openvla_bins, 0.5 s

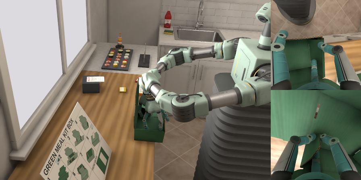R 58 150 1540, -8 88 47, -28 43 -86, 0, tips 0 -8 145, 3 5 145, -6 4 145. L 119 183 1351, 23 94 26, 35 17 -92, 91, tips 0 15 148, 72 -44 146, -50 -37 148. Base. Camera 1765, 5 -88 -48

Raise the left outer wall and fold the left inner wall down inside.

128 128 128 128 128 128 47 128 128 128 128 128 128 128 128 128 129 132 118 137 156 131 167 128 131 127 128 128 128 128 128 128 128 128 128
